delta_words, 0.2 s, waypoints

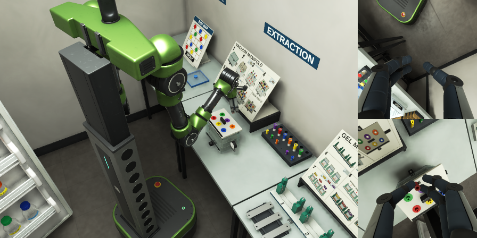R 214 1139 1189, 18 96 -21, 0 -21 -98, 10, tips 0 -13 146, 12 19 146, -12 10 147. L -496 1203 1508, 13 99 -4, -95 14 27, 22, tips 0 20 146, 12 -19 146, -12 -18 146. Base. Camera 2148, -5 71 70, 100 7 0

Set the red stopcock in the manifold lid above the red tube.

R left 86 up 13 away 4 tipaway 1 cw 19 close 10t500502499i500500500m500496498 L right 0 tipaway 0 open 1t500500500i500500500m500500500 B500500500
